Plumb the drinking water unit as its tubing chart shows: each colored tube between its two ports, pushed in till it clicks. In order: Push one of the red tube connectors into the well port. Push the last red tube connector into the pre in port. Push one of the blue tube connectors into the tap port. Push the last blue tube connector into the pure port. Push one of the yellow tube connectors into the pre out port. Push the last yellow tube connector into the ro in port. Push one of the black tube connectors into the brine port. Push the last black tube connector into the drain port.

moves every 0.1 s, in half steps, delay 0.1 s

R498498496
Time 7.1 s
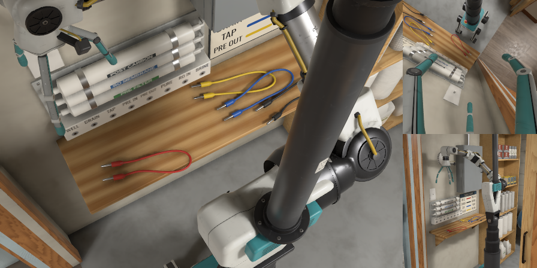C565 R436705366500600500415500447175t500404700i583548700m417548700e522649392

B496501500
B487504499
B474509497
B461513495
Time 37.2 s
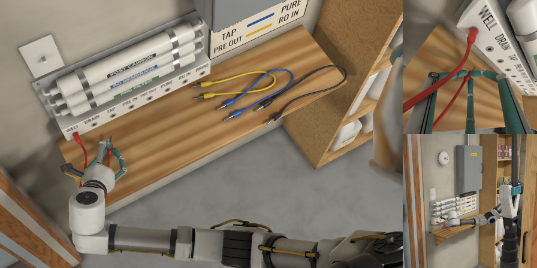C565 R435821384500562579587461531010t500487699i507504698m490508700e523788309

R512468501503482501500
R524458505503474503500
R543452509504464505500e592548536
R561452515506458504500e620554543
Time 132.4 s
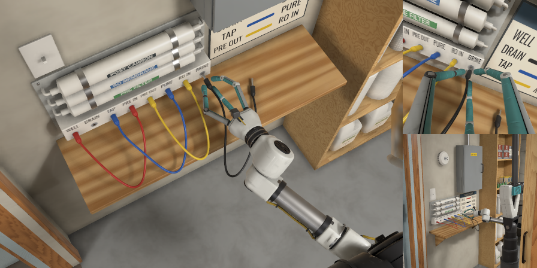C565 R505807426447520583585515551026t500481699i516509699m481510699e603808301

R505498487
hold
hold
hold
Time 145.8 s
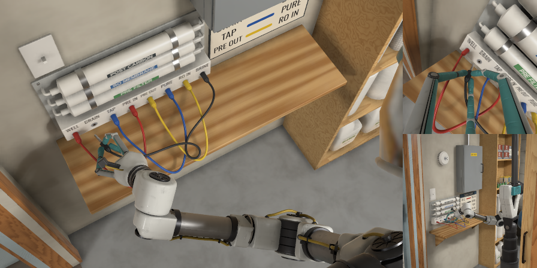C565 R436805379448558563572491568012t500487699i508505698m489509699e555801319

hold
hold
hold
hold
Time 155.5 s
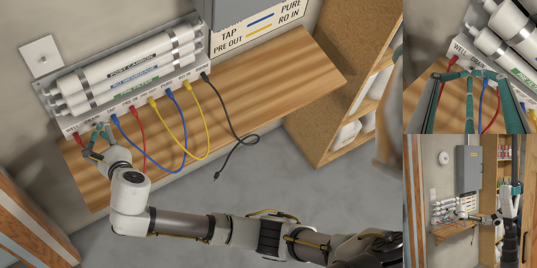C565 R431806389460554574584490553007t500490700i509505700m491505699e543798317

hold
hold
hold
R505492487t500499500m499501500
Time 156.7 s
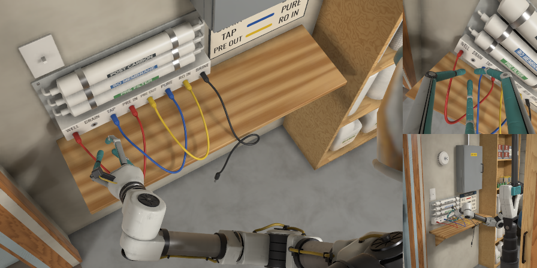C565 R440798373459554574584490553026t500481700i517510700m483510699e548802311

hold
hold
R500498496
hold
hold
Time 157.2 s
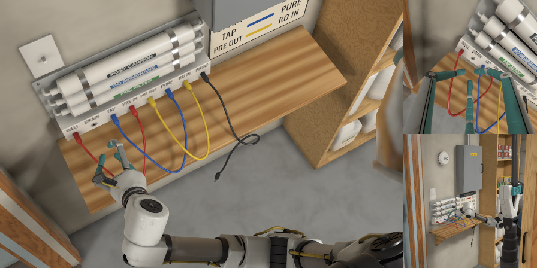C565 R442796370460554574584490553026t500481700i517510700m483510699e548803309

B497499500
B487496500
B472492501
B459488501
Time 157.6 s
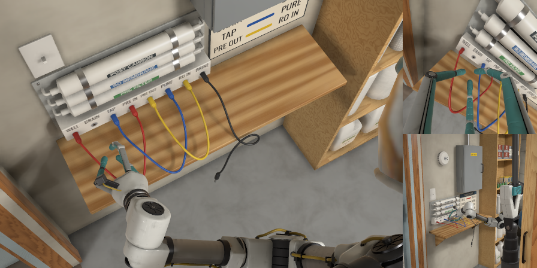C565 R444797368460554574584490553026t500481700i517510700m483510699e550803307

B450485501
B445484501
B444484501
B447485501
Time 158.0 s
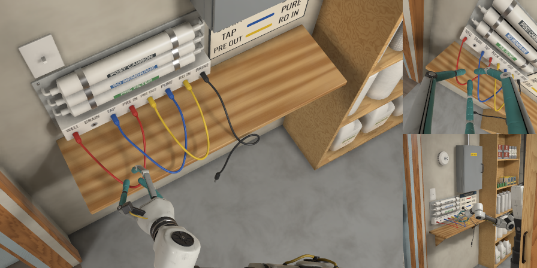C565 R460797351459554574584490553026t500481700i517510700m483510699e565803293

B455487501
B467491500
B481495500
hold
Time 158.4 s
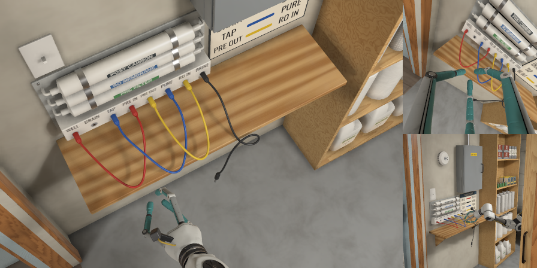C565 R473796339459554574584490553026t500481700i517510700m483510699e579803279

hold
hold
hold
hold
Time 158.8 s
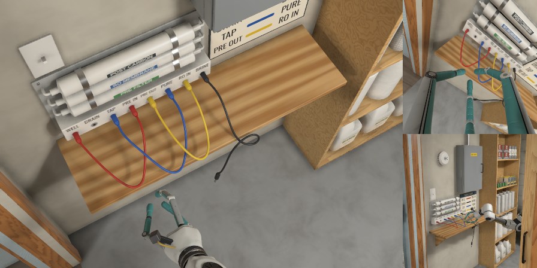C565 R473797338459554574584490554026t500481700i517510700m483510699e580803277

hold
hold
hold
hold
R499506498e500506500
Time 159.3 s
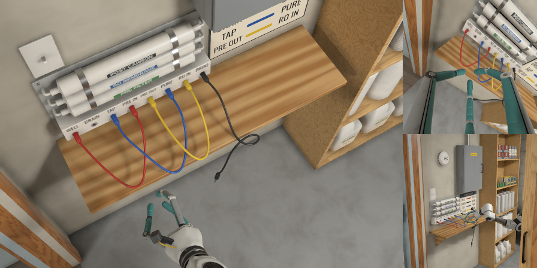C565 R473797338459554574584490554026t500481700i517510700m483510699e580803278

R499518498e498520501
R499536498e498538501
R499552498e498552501
R499566498e502560499
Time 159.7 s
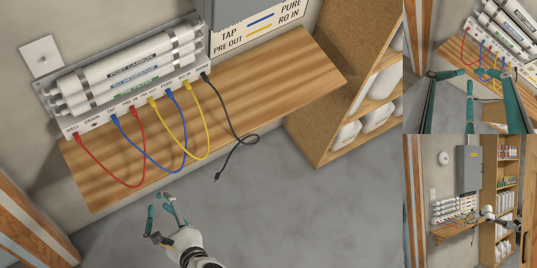C565 R473800338459554574584490554026t500481700i517510700m483510699e580805278

R498568496500500500500e502562499
R500564496e500562500
R500558496e496560502
R499554498e495560504
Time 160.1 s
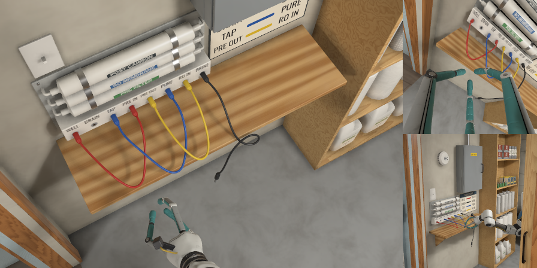C565 R473812338459554574584490554026t500481700i517510700m483510699e580815277

R499554498e495560504
R499552498500500500500e495560502
R499552498e495560502
R499552498e495560502
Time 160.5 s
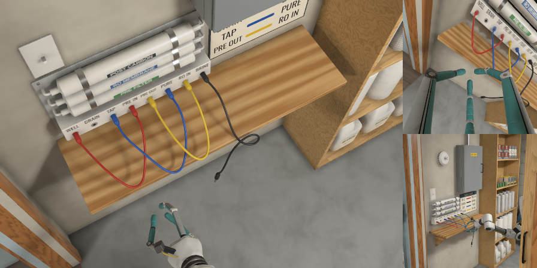C565 R473821338459554574584490554026t500481700i517510700m483510699e580825278

R499550498e493560505
R499544498e492560506
R499532498e486556508
R499516498e490538507
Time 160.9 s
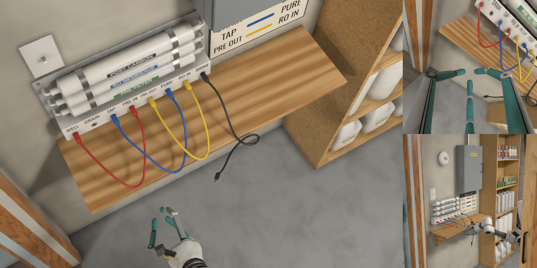C565 R473829338459554574584490554026t500481700i517510700m483510699e579835278

hold
hold
hold
hold
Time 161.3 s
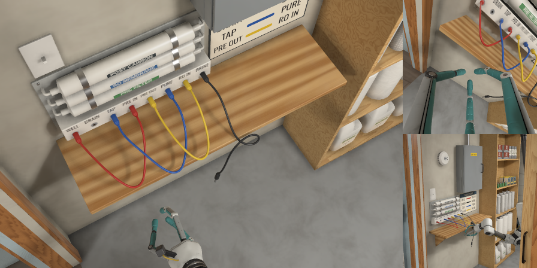C565 R473830338459554574584490554026t500481700i517510700m483510699e578840279

hold
R499498498502498499500
R497496503502496499500
R496494511504490498500e514498531
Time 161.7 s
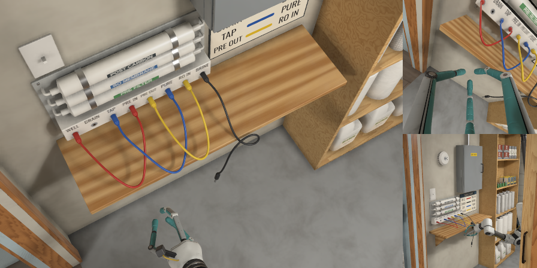C565 R473830338459554574584490554026t500481700i517510700m483510699e578840279

R493490518505484498500e522494554
R491486528507476497500e531490576
R489482535511470495500e541484593
R490478542512464493500e549474612
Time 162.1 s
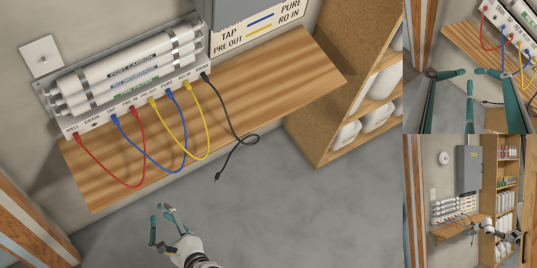C565 R471829342453552571578487561026t500481700i517510700m483510699e581839286

R494472546513460490500e560462626
R502466549512456488500e569448636
R510462548513454485500e578432642
R519458548512452484500e587418643
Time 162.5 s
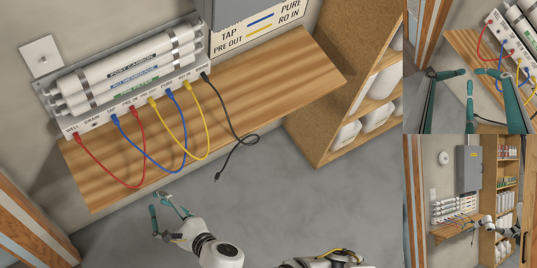C565 R470824349441550563562478575026t500481700i517510700m483510699e589834305

R529456546512452484500e595402640
R543454542512454482500e602390632
R554452537509456481500e607380619
R564450531506460480500e609374603
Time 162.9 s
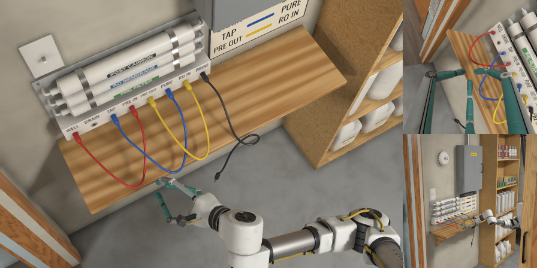C565 R474818356431552551538467586026t500481700i517510700m483510699e604820327

R570450526504464481500e610372585
R575452517503468481500e609374568
R577454512502472484500e605380550
R575456506498476486500e599390535
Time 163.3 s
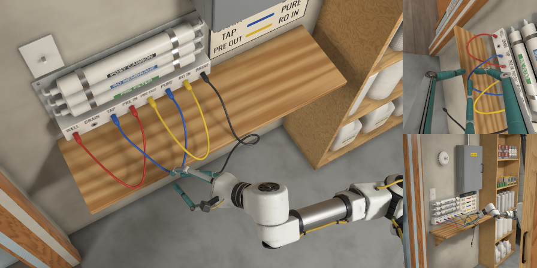C565 R485810360428558538517461590026t500481700i517510700m483510699e621800342

R571460502497480488500e590402521
R561464499496484491500e579418511
R551470497497488493500e565434504
R540478496498490495500e550450500
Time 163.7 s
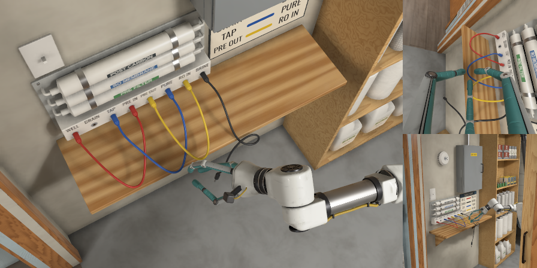C565 R497805360428562530504461592026t500481700i517510700m483510699e635784347

R526484495e534466498
hold
hold
hold
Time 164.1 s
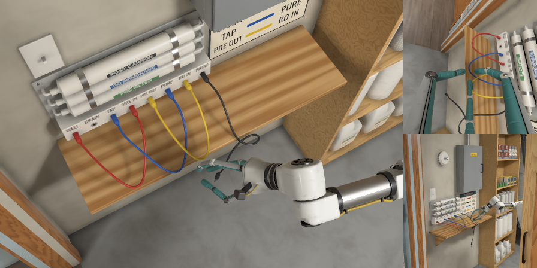C565 R501803359428564527501462592026t500481700i517510700m483510699e641777347

hold
R507500497504498498500t500496500i503502500m497502500
R515502494508494494500t500495500i504503500m496502500
R528506490517486490500m496502500
R540510487525480487500
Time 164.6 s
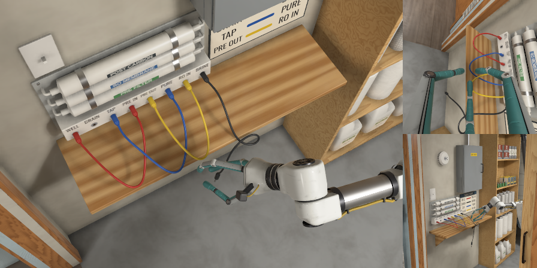C565 R503803359429565527498459591033t500477700i520512700m480511700e642777347

R554516483532472484500
R560518482538470481500
R549514483530474484500
R534510487521482488500
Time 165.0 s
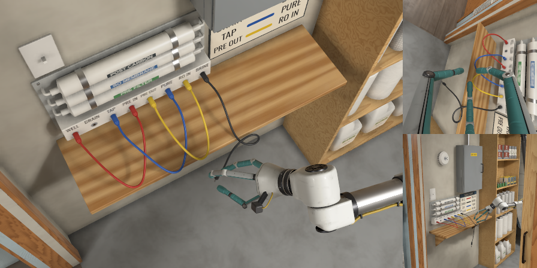C565 R511806357430566529481445581036t500476700i521512700m479512700e650774344

R520506491512490493500
R513504494508492494500
R512502493509494496500
R510502493509494496500
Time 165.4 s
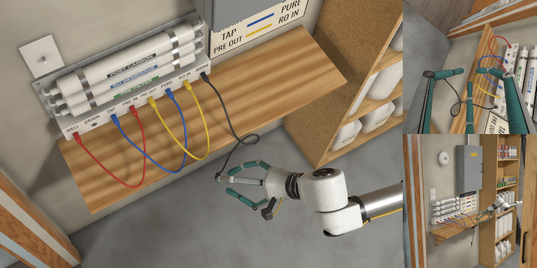C565 R515807356431566529473440575036t500476700i521512700m479512700e654773342

R512502493507494497500
R508502494507494497500e515478495
R501500488509492496500e516442506
R501498488509490496500e511406510
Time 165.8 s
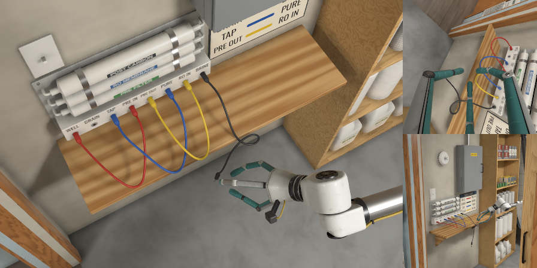C565 R517808355431566530470437571036t500476700i521512700m479512700e656772342

R508500492509492496500e515382509
R519504498507494495500e520376500
R523506498508494494500e515374495
R527508497510492493500e507378490
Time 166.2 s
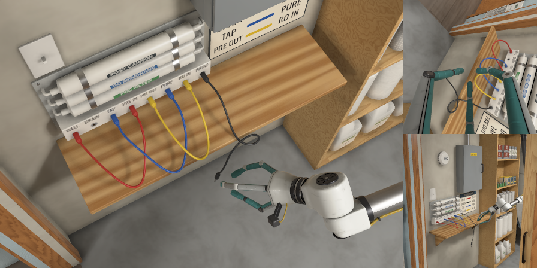C565 R518808355431566530465434566036t500476700i521512700m479512700e657755344

R524508496514490492500e504388489
R527510497514488492500
R525510498514488492500e505430487
R525514498515484489500e510454487
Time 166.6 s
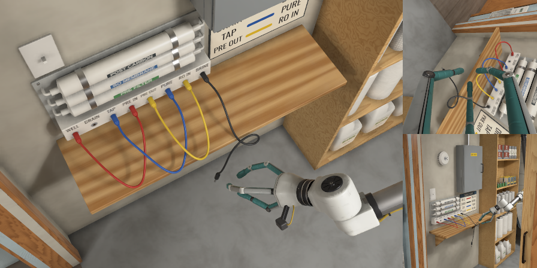C565 R522810354432566531459430559036t500476700i521512700m479512700e658738342

R529522502525478487500e518482486
R537532504533470481500e535518480
R540538506539464480500e543540479
R538542512541460480500e539542480
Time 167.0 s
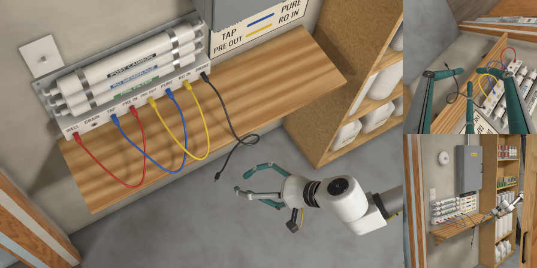C565 R527814355433567532447427543036t500476700i521512700m479512700e660734340

R533546516541458480500e535542480
R530546519541458480500e529538483
R530546519543458479500e529540481
R530548518543458479500e529544481
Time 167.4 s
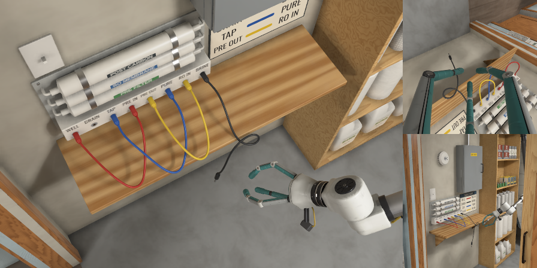C565 R533821358433567532433427511036t500476700i521512700m479512700e666740337

R529548520541458480500e528546479
R530550519541458480500e530544478
R529548522541458480500e530538478
R529546520542458481500e523538479
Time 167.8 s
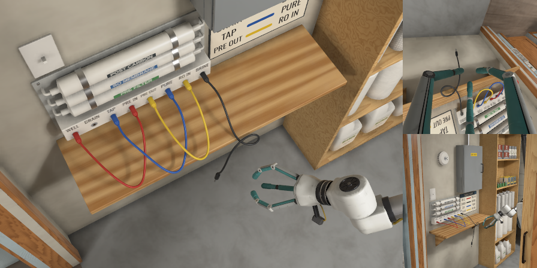C565 R538830362433567532426437478036t500476700i521512700m479512700e670747335

R526546524542460481500e519534483
R521544523542460481500e516530486
R516544526543460479500e508532492
R512542527543458479500e502532495
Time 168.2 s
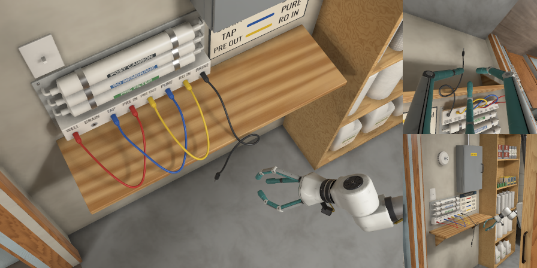C565 R542837366433567532429453448036t500476700i521512700m479512700e673752332

R510540526541458480500e499528498
R508540527541458480500e497528499
R508540527541458480500e496524502
R506542528541458480500e493520505
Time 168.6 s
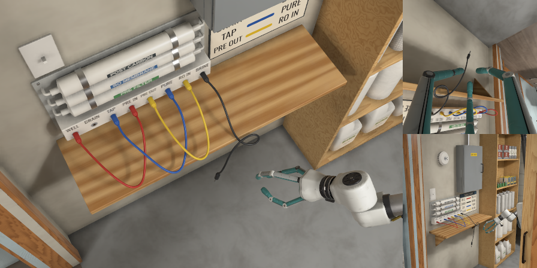C565 R543845371433567532440476424036t500476700i521512700m479512700e673757332

R506542528542458481500
R502542530542458481500
R494546531538458483500
R478550534535456485500
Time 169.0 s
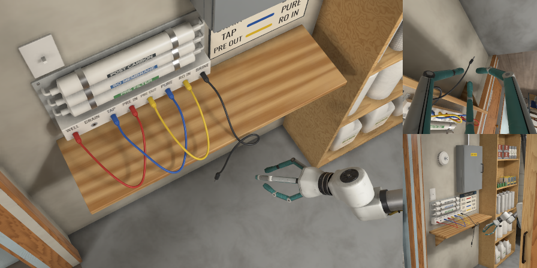C565 R544852376432567532459502409036t500476700i521512700m479512700e671760333

R455558537530452484500
R435564540525450487500
R420566542521450488500
R415564540516454491500
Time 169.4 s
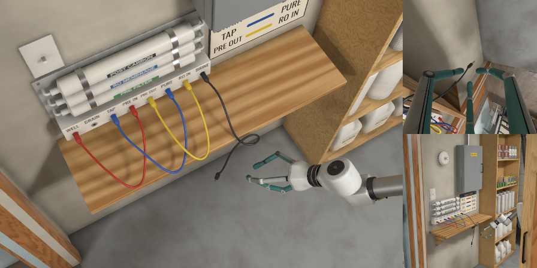C565 R537862382430567524485520403036t500476700i521512700m479512700e662763340

R425556533512462493500
R439542525510470493500
R460528513507482495500
R476514506
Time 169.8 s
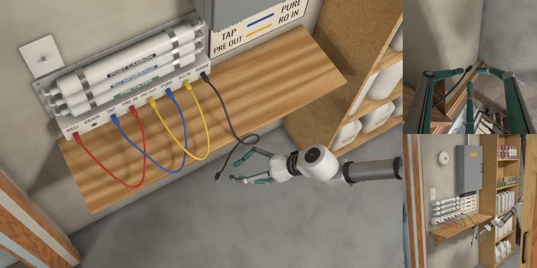C565 R525871386429569514507527404036t500476700i521512700m479512700e647769347

hold
R496500500
hold
hold
